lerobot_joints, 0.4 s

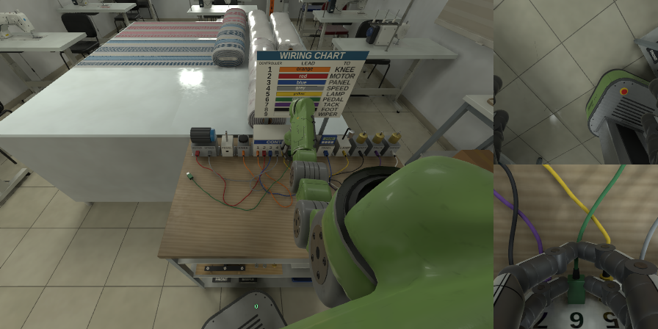R joints 37 36 24 42 132 131 35, 531 -531 49, -4 2 -100, 48 88 0, 0, tips 18 -3 146, 18 6 146, -18 14 146, -18 -14 146. L joints 54 -17 52 79 62 -151 121, 299 499 26, 0 0 -100, 38 -93 0, 126, tips 18 74 147, 18 -74 147, -18 -74 147, -18 74 147. Torso joints 728. Base. Head -30 50. Camera 101 -40 721, 56 -32 -76, -50 -87 0
{"right_j1.pos": 36.5, "right_j2.pos": 36.3, "right_j3.pos": 23.7, "right_j4.pos": 41.7, "right_j5.pos": 132.3, "right_j6.pos": 130.9, "right_j7.pos": 34.7, "right_grip.pos": 0, "right_thumb_x.pos": 18.4, "right_thumb_y.pos": -2.9, "right_thumb_z.pos": 146.2, "right_index_x.pos": 18.4, "right_index_y.pos": 6.3, "right_index_z.pos": 146.1, "right_middle_x.pos": -18.4, "right_middle_y.pos": 13.7, "right_middle_z.pos": 146.2, "right_ring_x.pos": -18.4, "right_ring_y.pos": -13.7, "right_ring_z.pos": 146.0, "left_j1.pos": 54.2, "left_j2.pos": -16.8, "left_j3.pos": 52.2, "left_j4.pos": 78.6, "left_j5.pos": 62.4, "left_j6.pos": -150.9, "left_j7.pos": 120.6, "left_grip.pos": 100, "left_thumb_x.pos": 18.4, "left_thumb_y.pos": 74.0, "left_thumb_z.pos": 146.6, "left_index_x.pos": 18.4, "left_index_y.pos": -74.1, "left_index_z.pos": 146.5, "left_middle_x.pos": -18.4, "left_middle_y.pos": -74.1, "left_middle_z.pos": 146.5, "left_ring_x.pos": -18.4, "left_ring_y.pos": 74.1, "left_ring_z.pos": 146.5, "t1.pos": 728.2, "forward.pos": 0.0, "left.pos": 0.0, "turn_left.pos": 0.0, "pan.pos": -30.0, "tilt.pos": 49.7}

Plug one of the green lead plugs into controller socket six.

{"right_j1.pos": 36.5, "right_j2.pos": 36.1, "right_j3.pos": 23.8, "right_j4.pos": 41.7, "right_j5.pos": 132.2, "right_j6.pos": 131.0, "right_j7.pos": 34.6, "right_grip.pos": 15, "right_thumb_x.pos": 18.4, "right_thumb_y.pos": -17.5, "right_thumb_z.pos": 146.0, "right_index_x.pos": 18.4, "right_index_y.pos": 17.8, "right_index_z.pos": 146.7, "right_middle_x.pos": -18.4, "right_middle_y.pos": 16.9, "right_middle_z.pos": 146.4, "right_ring_x.pos": -18.4, "right_ring_y.pos": -17.0, "right_ring_z.pos": 146.2, "left_j1.pos": 54.2, "left_j2.pos": -16.8, "left_j3.pos": 52.2, "left_j4.pos": 78.6, "left_j5.pos": 62.4, "left_j6.pos": -150.9, "left_j7.pos": 120.6, "left_grip.pos": 100, "left_thumb_x.pos": 18.4, "left_thumb_y.pos": 74.0, "left_thumb_z.pos": 146.6, "left_index_x.pos": 18.4, "left_index_y.pos": -74.1, "left_index_z.pos": 146.5, "left_middle_x.pos": -18.4, "left_middle_y.pos": -74.1, "left_middle_z.pos": 146.5, "left_ring_x.pos": -18.4, "left_ring_y.pos": 74.1, "left_ring_z.pos": 146.5, "t1.pos": 728.2, "forward.pos": -0.1, "left.pos": 0.0, "turn_left.pos": 0.0, "pan.pos": -30.0, "tilt.pos": 49.7}
